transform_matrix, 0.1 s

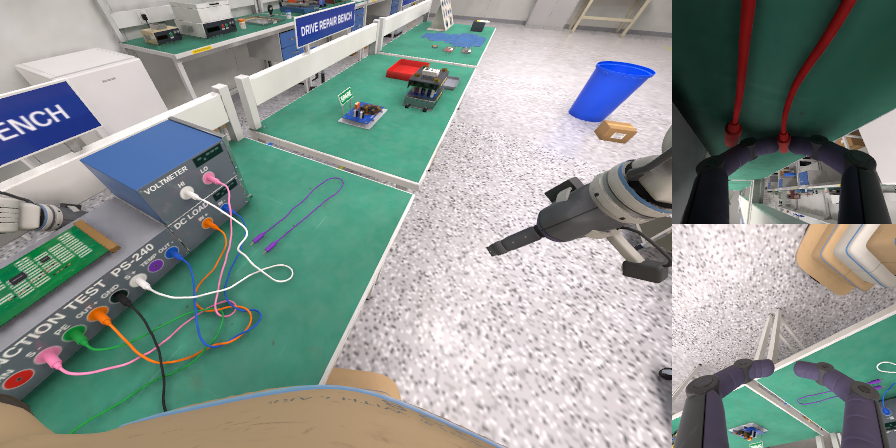R 338 -245 1042, 26 14 -96, -48 88 0, 19, tips 0 -18 130, 0 17 130. L 459 670 852, 61 -4 -79, 5 100 -1, 7, tips 0 12 129, 0 -12 130. Base. Camera 99 10 1349, 64 6 -77, 10 -99 0
right matrix: -0.839 -0.478 0.258 0.338 -0.458 0.878 0.138 -0.245 -0.293 -0.002 -0.956 1.042; gripper: 0.019; thumb: 0.000 -0.018 0.130; index: 0.000 0.017 0.130
left matrix: -0.790 0.050 0.611 0.459 0.035 0.999 -0.037 0.670 -0.612 -0.008 -0.790 0.852; gripper: 0.007; thumb: 0.000 0.012 0.129; index: 0.000 -0.012 0.130
base: 0.000 0.000 0.000

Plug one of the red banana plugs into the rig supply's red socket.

right matrix: -0.839 -0.478 0.258 0.338 -0.458 0.878 0.139 -0.246 -0.293 -0.001 -0.956 1.042; thumb: 0.000 -0.019 0.130
left matrix: -0.775 -0.010 0.632 0.459 -0.056 0.997 -0.052 0.669 -0.630 -0.076 -0.773 0.863; gripper: 0.000; thumb: 0.000 0.005 0.125; index: 0.000 0.001 0.122
